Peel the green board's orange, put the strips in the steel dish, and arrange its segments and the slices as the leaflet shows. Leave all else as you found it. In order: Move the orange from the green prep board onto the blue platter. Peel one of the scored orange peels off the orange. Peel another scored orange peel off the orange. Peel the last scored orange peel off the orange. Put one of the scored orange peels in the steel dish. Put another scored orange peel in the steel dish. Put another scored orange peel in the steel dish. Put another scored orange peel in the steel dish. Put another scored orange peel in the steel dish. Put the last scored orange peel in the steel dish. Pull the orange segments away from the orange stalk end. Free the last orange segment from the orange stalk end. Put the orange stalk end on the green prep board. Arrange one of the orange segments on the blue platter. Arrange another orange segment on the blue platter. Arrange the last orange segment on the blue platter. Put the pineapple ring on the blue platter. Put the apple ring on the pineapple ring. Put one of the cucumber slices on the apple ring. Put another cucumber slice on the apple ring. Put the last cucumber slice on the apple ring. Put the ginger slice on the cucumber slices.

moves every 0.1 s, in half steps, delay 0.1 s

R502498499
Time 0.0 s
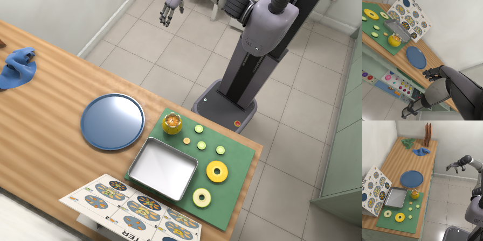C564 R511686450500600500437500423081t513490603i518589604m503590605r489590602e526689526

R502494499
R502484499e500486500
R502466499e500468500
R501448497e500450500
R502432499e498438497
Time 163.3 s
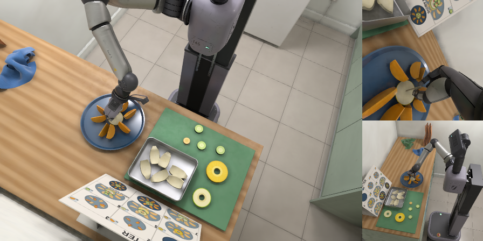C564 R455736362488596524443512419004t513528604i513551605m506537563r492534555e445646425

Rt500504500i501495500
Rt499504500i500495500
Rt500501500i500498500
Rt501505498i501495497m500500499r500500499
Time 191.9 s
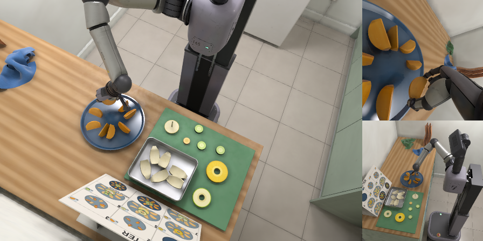C564 R446739381507595530403513481037t513506604i513574605m505538554r491535549e445645427

R503496509461410484500
R501498510464410480500
R499498509467408475500
R500500506473412475500e511566635
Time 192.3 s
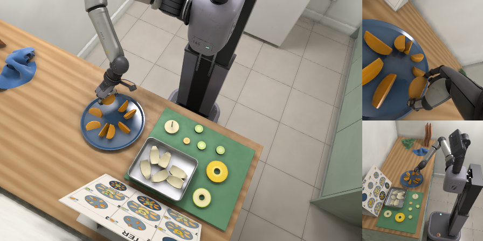C564 R446738382504599513424511436037t513506604i513574605m505538554r491535549e440648450

R503500501477422474500
R506500498482430477500
R499498498484440478500e506444479
R492496496488452483500
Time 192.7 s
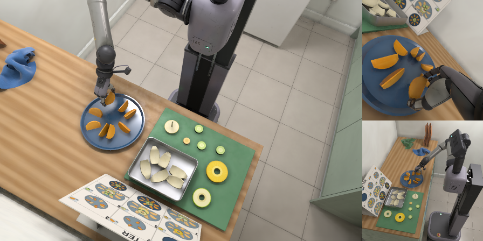C564 R447739383515599504461510409037t513506604i513574605m505538554r491535549e442654466

R488496496489460485500
R492496496491462486500
R497498499492462484500e497584537
R499498503494456481500
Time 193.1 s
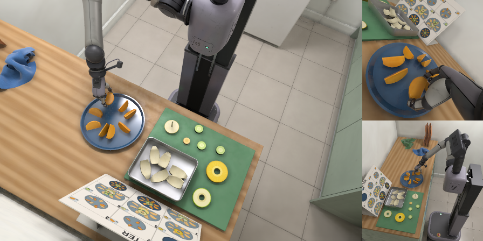C564 R445739383523597504484507402037t513506604i513574605m505538554r491535549e442653465

R497500503495448478500
R496500501494442475500
R499508496492444475500
R502520493491452478500
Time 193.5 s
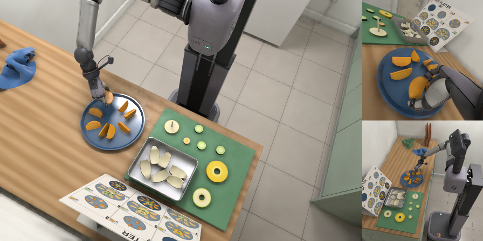C564 R445739384532594509510506401037t513506604i513574605m505538554r491535549e441660465

R504524494493466485500
hold
Rt499508500r500501499
hold
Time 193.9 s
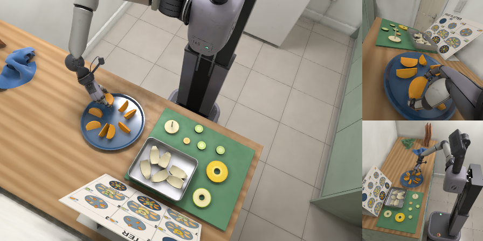C564 R445742383538591513531501405037t513506604i513574605m505538554r491535549e439660456

hold
hold
R499512498
R499524496
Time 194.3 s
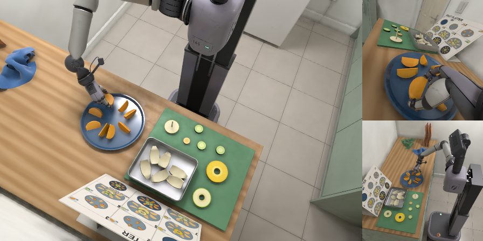C564 R445742383539591513532500405037t511507604i513574605m505538554r491536548e439660455

R496532495
R494530496
R492526494
R492520496
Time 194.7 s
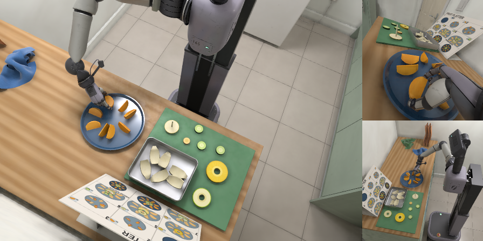C564 R444746383539591513532500405037t511507604i513574605m505538554r491536548e439662452

R495514497
Rt501508500
hold
hold
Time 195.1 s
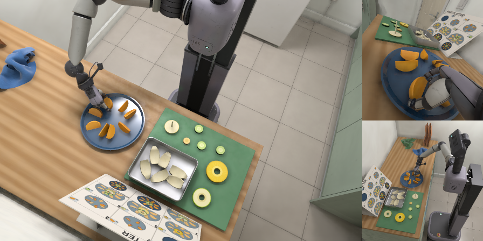C564 R443749382539591513532500405036t511507604i513574605m505538554r491536548e439663450

hold
Rt501505500i500494500
Rt500502500i500498500
Rt500499500i500501500
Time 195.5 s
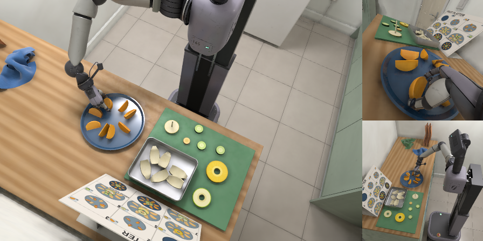C564 R443749382539591513532500405036t512507605i513574605m505538554r491536548e439663449

Rt499498500i500503500
Rt500497500i500503500
Rt500496500i500504500
Rt500493500i500504500m500499504r500499503
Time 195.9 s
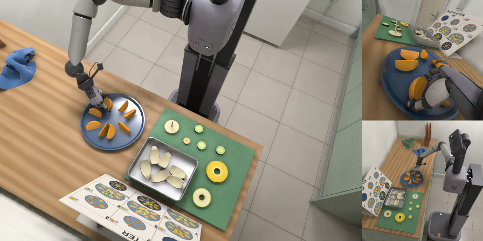C564 R443749382539591513532500405040t512505605i513577605m505538554r491536548e439663450

Rt500493500m500499506r500499504
Rt501493499i500501500m500499506r500499505
Rt501492499m500500505r500499504
R501498502r501499504
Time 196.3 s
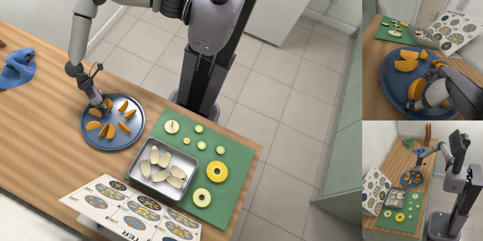C564 R443749382538591513532500405044t512502605i513580605m505536559r491535552e439663449

R501486502t500492499
R501472502t500492499
R504452499498506507500t499493499
R506440494494512515500t499497499
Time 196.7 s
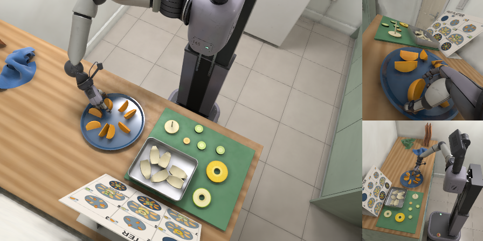C564 R443748382538591514532501405049t513497604i513580605m505537562r492534555e439662450

R515448487490524533500t500503500
R523466480485534549500t500505500
R528480476483536550500t500504501
R528486476485530543500e509428491
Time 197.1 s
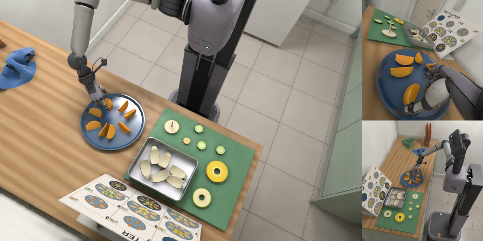C564 R443741381527596508522502403049t513497604i513580605m505537562r492534555e440658459

R523488482488524534500e514398441
R519492487490520527500e531364382
R520494491491518524500e553356337
R520494491492520528500e579368305
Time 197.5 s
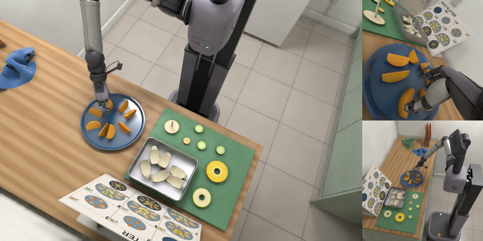C564 R446740377506600498508498400048t513498605i513580605m505537562r492534555e442644453

R524494490496528537500e611398282
R525496487496538550500e637432278
R532498489500546563500e665468279
R538498494503550573500e687504295
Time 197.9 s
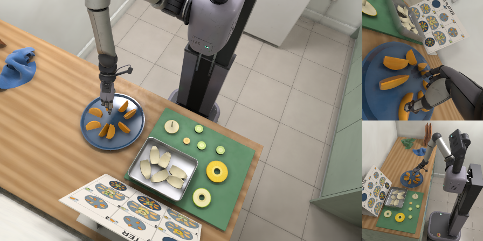C564 R450739376490599495495494400047t513498605i513580605m505537562r492534555e456626422

R545498502509554577500e703530319
R551498508511556578500e687550358
R555500513515558577500e641562398
R558502517520558571500e583570432
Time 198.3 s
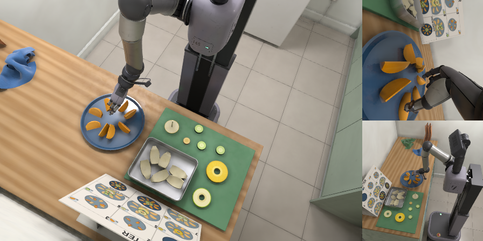C564 R454738375454589505471490405047t513498605i513580605m505537562r492534555e484627394

R550504517518546555500e541560457
R535502516515530533500
hold
hold
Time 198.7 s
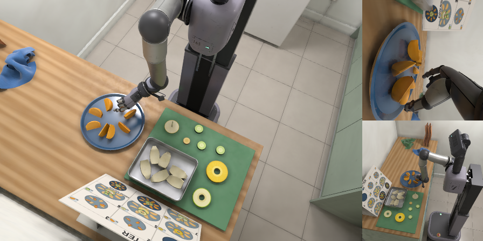C564 R460738377432568526452485414047t513498605i513580605m505537562r492534555e495636385

R503500501501502502500
hold
hold
hold
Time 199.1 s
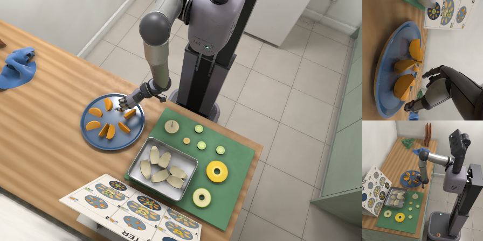C564 R461738378431566529450485415047t513498605i513580605m505537562r492534555e495637385

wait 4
R500514500498498501500t500499500i500501500e482518497
R501528502496498501500e466536494
R501536502e468546492
R501536502
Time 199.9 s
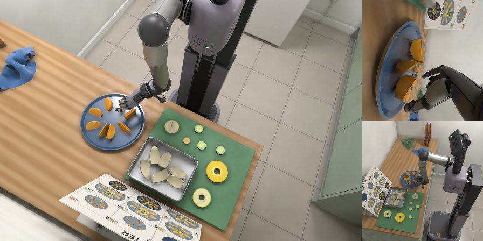C564 R461740378430566528450484415049t513498605i513581605m505537562r492534555e493639384

R501534502
R503530501
R503520501
hold
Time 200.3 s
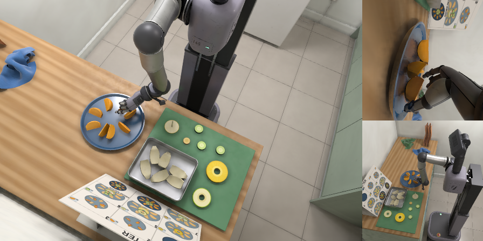C564 R461745378430566527451483415049t513497605i513581605m505537562r492534555e491646383

hold
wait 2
R502500499t500504500i500494500
hold
Ri500494500
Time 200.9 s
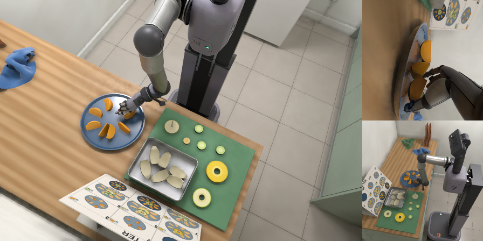C564 R461747378430566527451483415048t513498605i513580605m505537562r492534555e491647382

Rt500503499i500494500
Rt500503499i500494500
Rt500504500i500494500
Rt500503500i500497500
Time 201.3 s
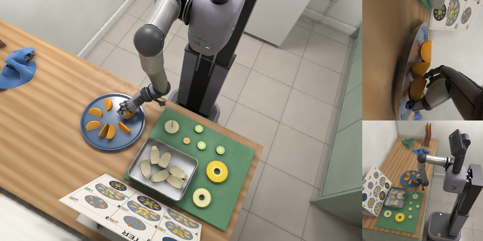C564 R461747378430566527451483415040t513502604i513573605m505537562r492534555e491647382

Rt500508501i500493500m500500498r500500498
R501490502m500500497
R501472502t500509500i501492500r500500497
R497462497494496487500t500508500i501492500m500500497
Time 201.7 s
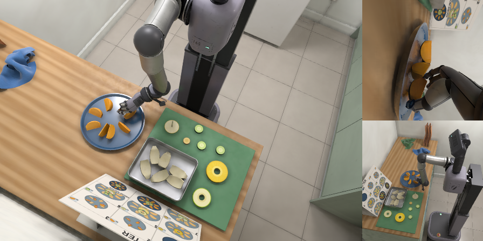C564 R461747378430566527451483415038t513503605i512571605m505537560r492534554e491647382

R488460489486492465500r500500498
R480468485477488442500m500500497r500500498
R477478487471486425500
R481486494468486418500m500500497r500500498e361430628
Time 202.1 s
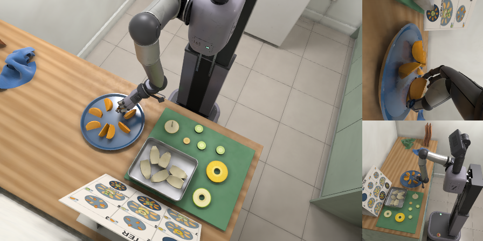C564 R460742376439576521451485414038t512504604i513571605m505537557r492534551e485637387

R488490502469486413500e349452655
R496494512469486413500
R501496523469488413500t501507500m500501499r499501499
R506500532470490415500
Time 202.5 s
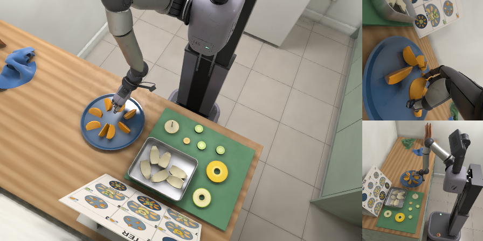C564 R458741375477597504452492412037t512504604i513571605m505537554r492534550e464628408

R510506537472492421500
R511510534477494438500
R510510524485496461500
R508504510
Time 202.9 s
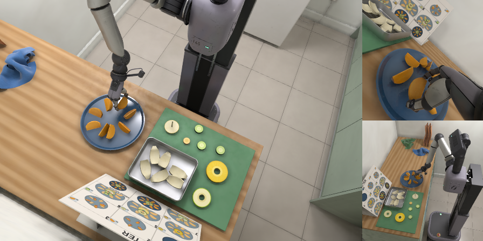C564 R460741380520597489455499411038t513504604i513571605m505538554r491535549e446635439

hold
hold
hold
hold
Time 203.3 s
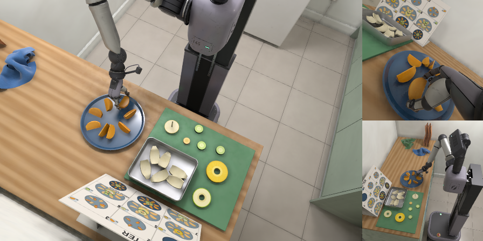C564 R461742381528595486455500410038t513504604i513571605m505538554r491535549e443639447

R502510499
R502522499
R500528500
R497528503
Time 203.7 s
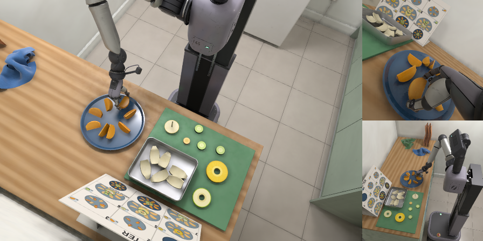C564 R461743381528595486456500410038t513504604i513571605m505538554r491535549e443640446

R493522504
R491518505
R491516505
R493514504
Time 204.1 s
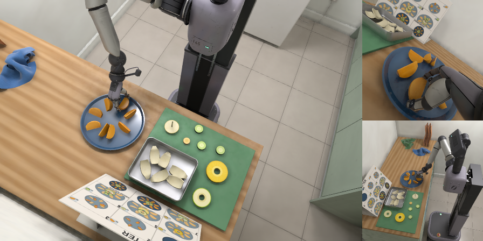C564 R460747381528595486455500410038t513504604i513571605m505538554r491535549e442644447

hold
R498506501
hold
hold
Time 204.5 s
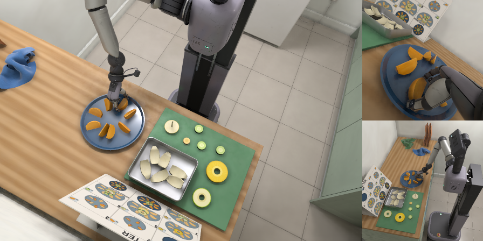C564 R459749382528595486455500410038t513504604i513571605m505538554r491535549e441646448

hold
Rt500504500i500496500
Rt500501500i500500501
Rt500499500i500502500
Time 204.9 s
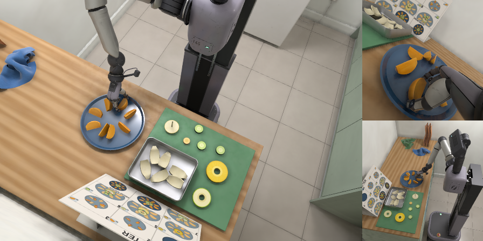C564 R459749382528595486455500410039t513503604i513571605m505538554r491535549e441646448

Rt500497500i500503500
Rt500496500i500503499
Rt500494500i500507500m500499502r500500502
Rt500494500m500499505r500499504
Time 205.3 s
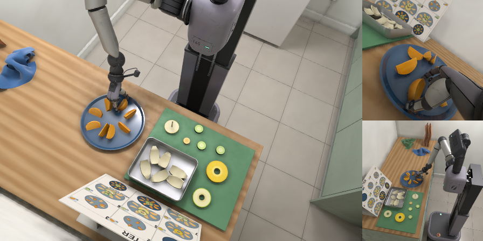C564 R459749382528595486455500411043t513501604i513575605m505538554r491535549e441646448

Rt499493500m500500505r500499504
Rt499493499m500500505r500499504
Rt499493499m500500504
R503492503t499492498
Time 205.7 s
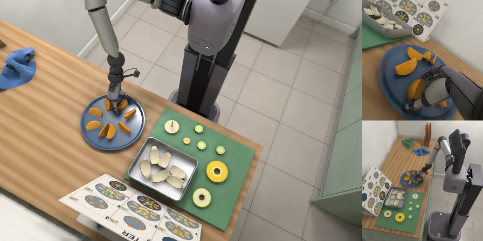C564 R459749381528595486455500411046t513500606i513580605m505537560r491534554e441646447

R503478503t499492498m500500502r500500501
R504456499502496499500t498492498
R503434495502492499500t499494498
R505432477503474495500t500503500
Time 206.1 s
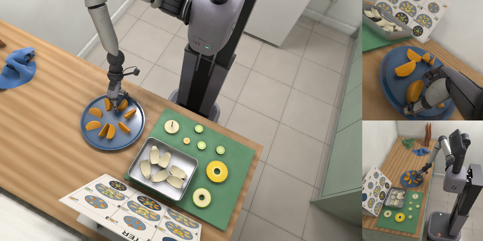C564 R459745382528595487456500410053t512493604i513580605m505537562r491534555e442644448

R507448458505448490500t500506501
R509472438508424487500t500506501
R508488428510410486500
R505496425512404485500
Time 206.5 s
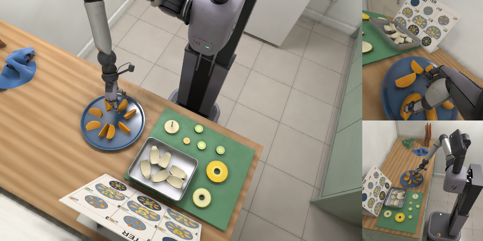C564 R460738376535594498482504402049t512497604i513580605m505537562r491534555e443640448

R506496422513402487500e490572406
R510496421515400487500
R515496419515400487500
R520498420517402488500
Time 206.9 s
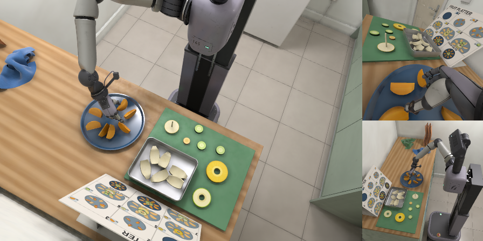C564 R460738365535591524533512407048t512498604i513580605m505537562r491534555e441650436

R521502423515406489500
R522502438512424492500
R516500461509452495500
R511498482
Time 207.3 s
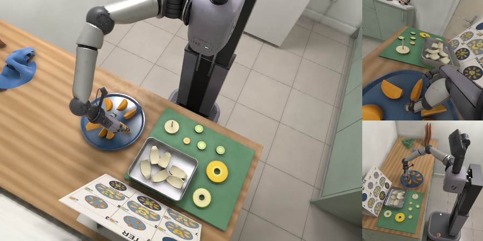C564 R462738354523586545573515434048t512498604i513580605m505537562r491534555e449659412

R505496496502492499500
R503498501
hold
hold
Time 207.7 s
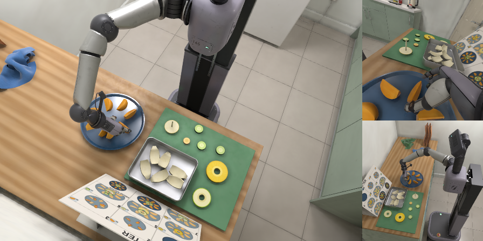C564 R463738353521585548577516438048t512498604i513580605m505537562r491534555e452662406

R501512497508500493500t500499500i500501500
R501526497515502487500
R501536497515502487500
R504536499
